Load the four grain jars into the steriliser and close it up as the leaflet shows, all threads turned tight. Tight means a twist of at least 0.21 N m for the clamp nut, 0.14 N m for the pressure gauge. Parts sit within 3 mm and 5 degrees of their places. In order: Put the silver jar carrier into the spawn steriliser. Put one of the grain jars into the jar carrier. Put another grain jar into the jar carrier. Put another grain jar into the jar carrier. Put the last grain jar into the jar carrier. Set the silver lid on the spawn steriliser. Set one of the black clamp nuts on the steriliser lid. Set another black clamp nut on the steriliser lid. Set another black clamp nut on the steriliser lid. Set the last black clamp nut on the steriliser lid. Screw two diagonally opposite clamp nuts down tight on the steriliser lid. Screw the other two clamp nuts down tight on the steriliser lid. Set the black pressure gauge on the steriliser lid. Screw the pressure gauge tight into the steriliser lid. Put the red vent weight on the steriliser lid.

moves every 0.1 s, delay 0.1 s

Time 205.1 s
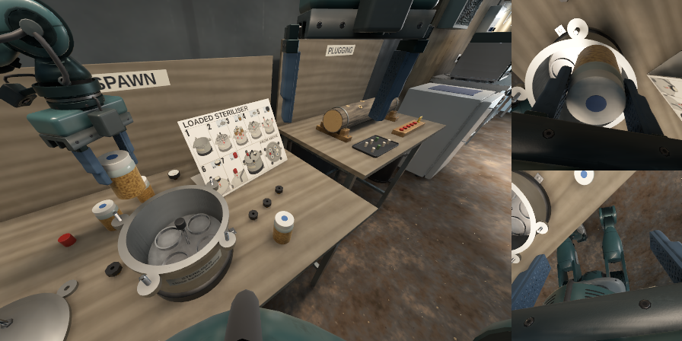C537 R527523304500600501600500504110e592483270 L437555314498600501520500598054e382512263

L517541494e501507508
L506544498
L501540499
L500536500
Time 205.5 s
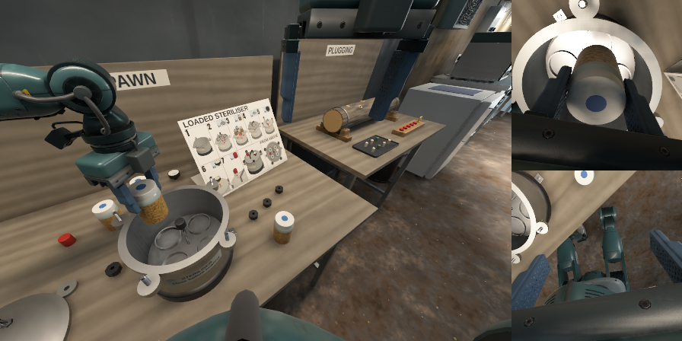C537 R527523304500600501600500504110e592483270 L443572311499600500520500598054e384514267

L500531500
L501520500
hold
hold
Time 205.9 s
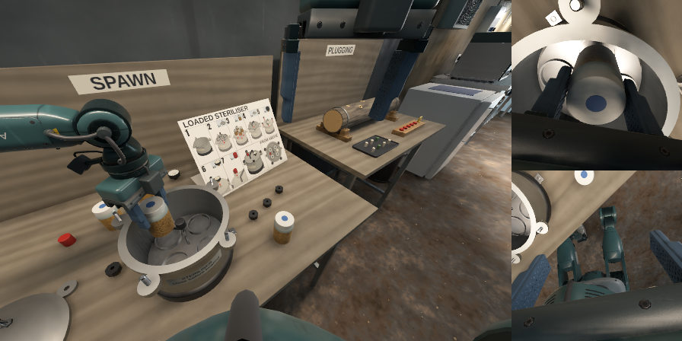C537 R527523304500600501600500504110e592483270 L444583311499600500520500598054e383519269

hold
hold
L499510500
L498520500
L498520500
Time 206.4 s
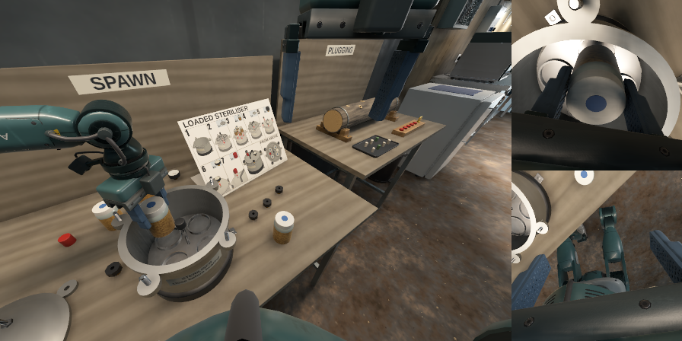C537 R527523304500600501600500504110e592483270 L443584311499600500520500598054e382520269

L500513500e499502501
L500510500e500500501
L500509500
L500511500
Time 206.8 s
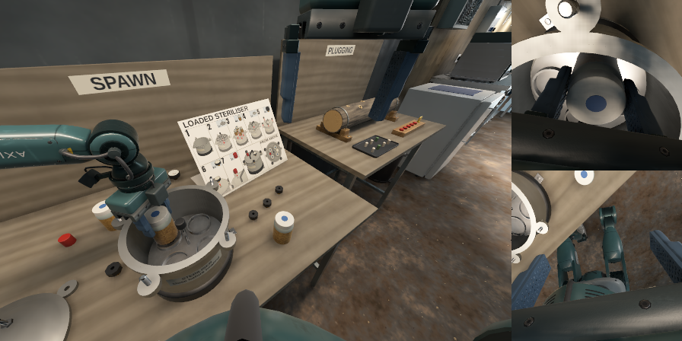C537 R527523304500600501600500504110e592483270 L443591311499600500520500598054e382522270

L500511500
L500507500
hold
hold
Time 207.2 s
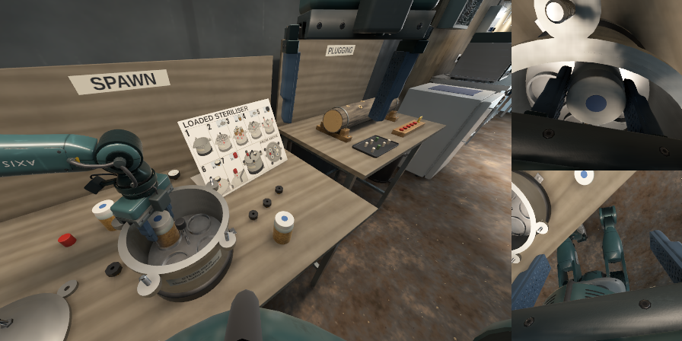C537 R527523304500600501600500504110e592483270 L443595311499600500520500598054e382523271

L500502500500500500513
hold
hold
hold
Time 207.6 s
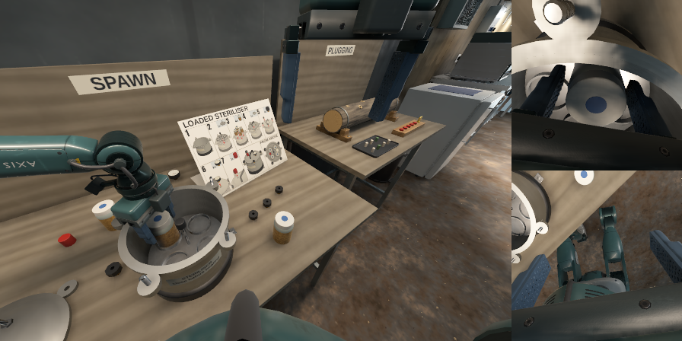C537 R527523304500600501600500504110e592483270 L443596311499600500520500598067e382523271

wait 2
L500485500
L500470500500501500500
L499458500500505500500
L497452501500511500504e500484490
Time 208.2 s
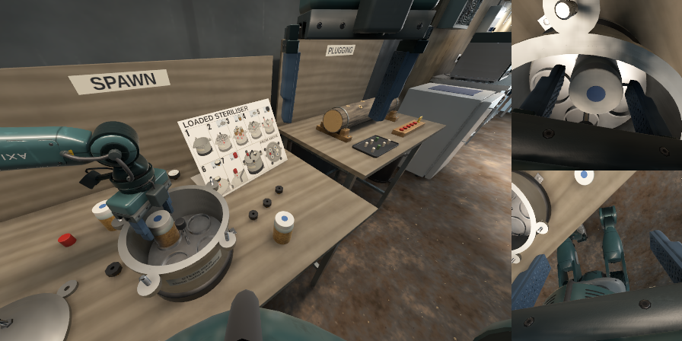C537 R527523304500600501600500504110e592483270 L443590311499600500521500598067e382522269

L490449504499520500500e499484488
L480453508499527500504
L465475513499529500500
L453502518500527500500
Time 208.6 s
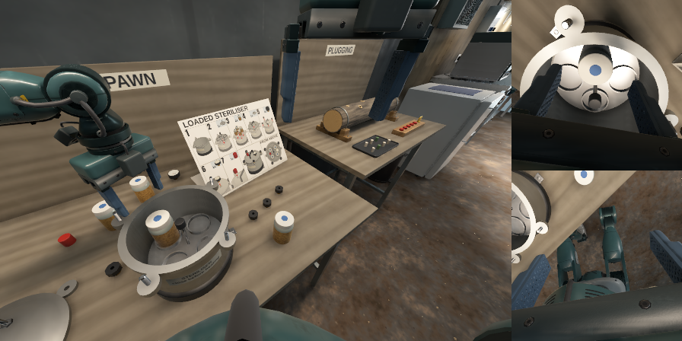C537 R527523304500600501600500504110e592483270 L439569313500600500545500589074e381516265

L449521520500524500500
L450527520500522500503
L451530519500521500500e491516490
L451530519500520500500e494513494
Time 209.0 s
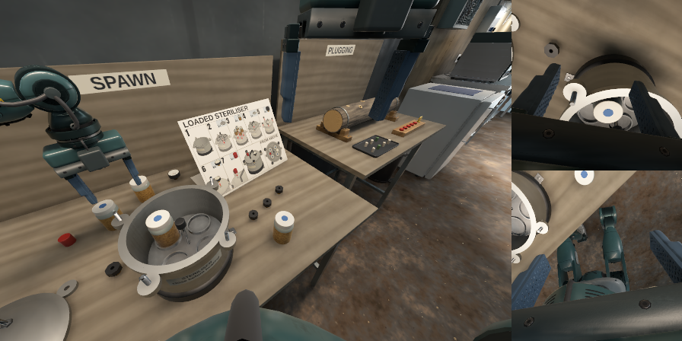C537 R527523304500600501600500504110e592483270 L418574320500600500574500567077e376524259

L451530519500520500500e496512497
L452529519500520500503
L458525517501517500500
L468519513501513501500
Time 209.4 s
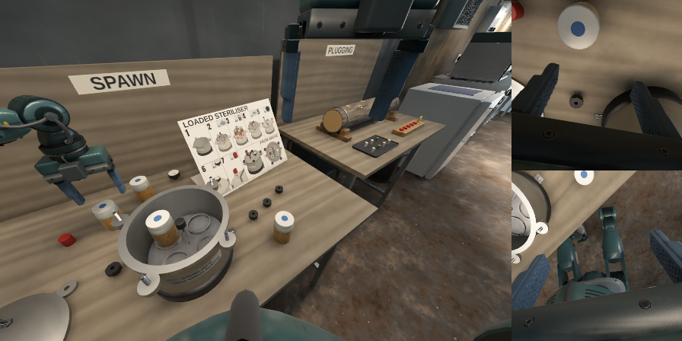C537 R527523304500600501600500504110e592483270 L398586328501600499590500543080e374530258

L482511507501508501500
L494504503
hold
hold
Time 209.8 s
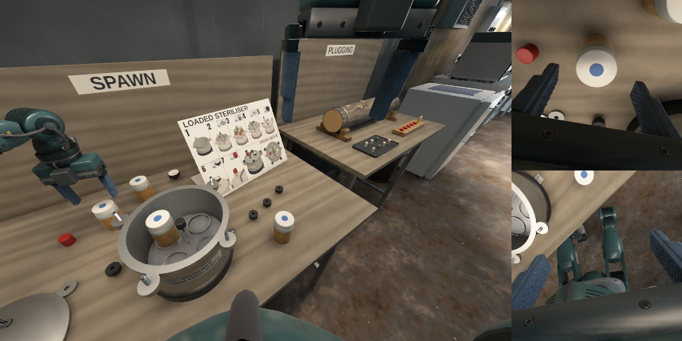C537 R527523304500600501600500504110e592483270 L389591332500600500595500531080e374532258

hold
hold
hold
L501500500
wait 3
L500511499500500500497
L500522499500500500495
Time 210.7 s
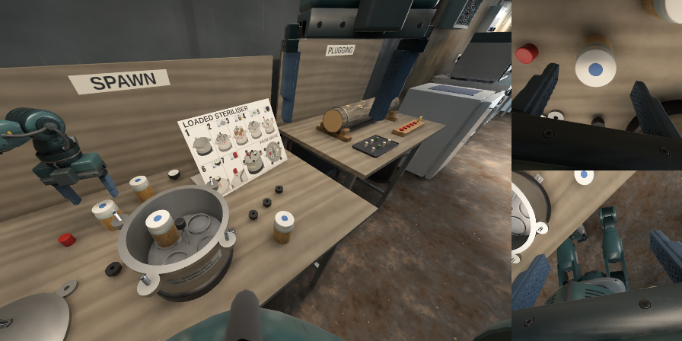C537 R527523304500600501600500504110e592483270 L389591332500600500595500531080e374532258

L499527500
L499525500
L500525500
L500524500
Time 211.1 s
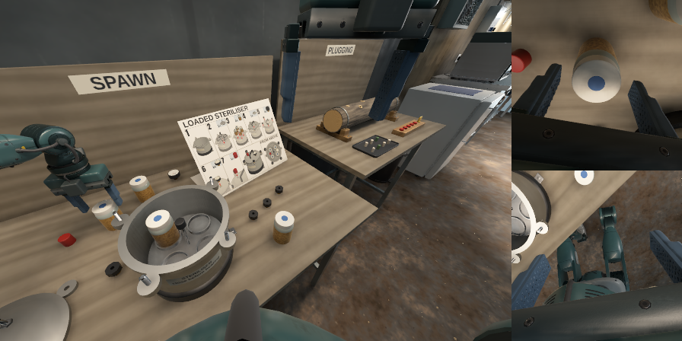C537 R527523304500600501600500504110e592483270 L389601331500600500595500531075e373535259

L500515501
hold
hold
hold
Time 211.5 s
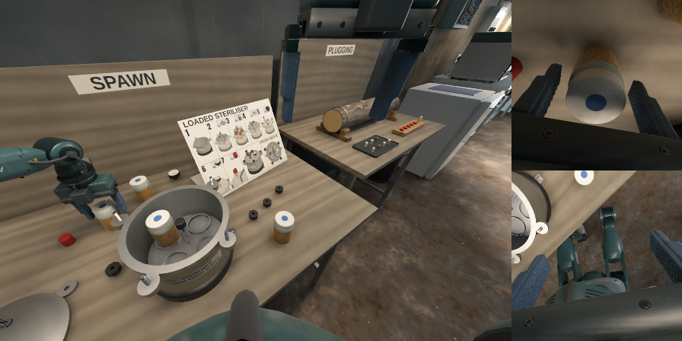C537 R527523304500600501600500504110e592483270 L389608332500600500595500531075e374537260

L500500499500500500494
hold
L500500500500500500494
hold
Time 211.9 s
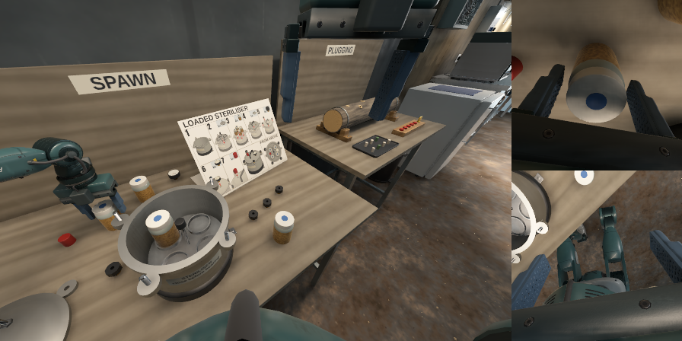C537 R527523304500600501600500504110e592483270 L389608331500600500595500531065e373537260

L500500500500500500494
hold
L500500500500500500494
hold
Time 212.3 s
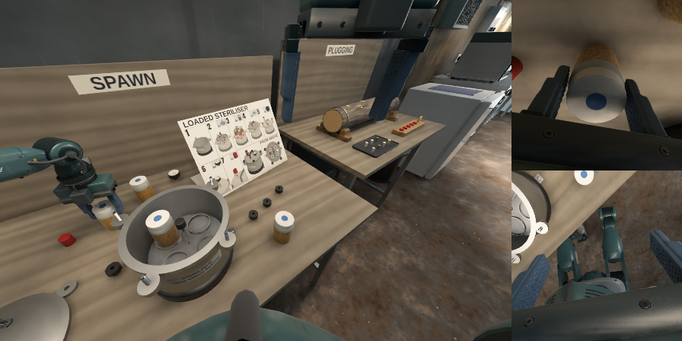C537 R527523304500600501600500504110e592483270 L389608331500600500595500531055e373537260

L500500500500500500494
hold
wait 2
L500485500499501500500e501492500
L500468500499502500500
